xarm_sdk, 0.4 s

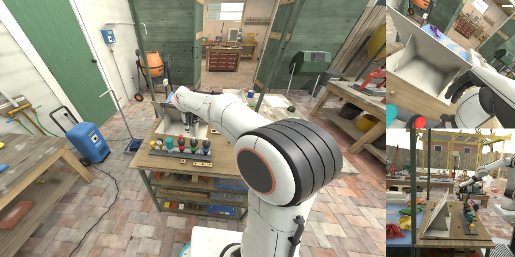R 637 257 211, 0 0 -100, 99 -17 0, 38, tips 21 36 177, 33 95 178, 9 95 178, -14 57 94, -31 56 84. Base. Head 6 40. Camera 26 167 711, 76 9 -64, 11 -99 0
arm.set_servo_cartesian([637.3, 256.8, 210.7, 179.9, 0.1, 80.2])
arm.set_gripper_position(235)
arm.move_thumb(21.4, 36.2, 177.1)
arm.move_index(33.2, 95.1, 178.1)
arm.move_middle(9.2, 95.2, 178.0)
arm.move_ring(-13.8, 56.6, 93.7)
arm.move_little(-30.5, 55.5, 84.1)
base.move(0.0, 0.0, 0.0)
head.move(6.4, 39.7)

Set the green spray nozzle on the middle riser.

arm.set_servo_cartesian([665.0, 168.0, 181.2, 179.5, 0.2, 72.4])
arm.set_gripper_position(225)
arm.move_thumb(21.4, 38.0, 176.8)
arm.move_index(33.2, 95.6, 177.4)
arm.move_middle(9.2, 95.2, 178.1)
arm.move_ring(-13.9, 56.9, 93.0)
arm.move_little(-30.4, 55.5, 83.9)
base.move(0.1, 0.1, 0.0)
